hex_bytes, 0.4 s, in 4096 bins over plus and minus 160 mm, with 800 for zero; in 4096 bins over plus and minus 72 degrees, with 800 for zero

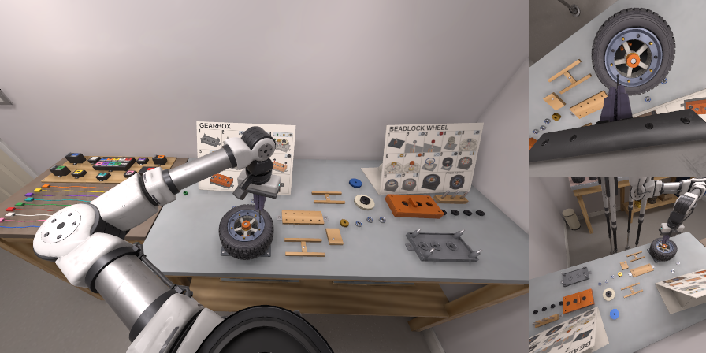R -15 460 377, 0 100 0, -95 0 31, 2. Base. Head 0 42. Camera 626, 0 67 74, 100 0 0

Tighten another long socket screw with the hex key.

80780B7668058005CAFFF800800800800800
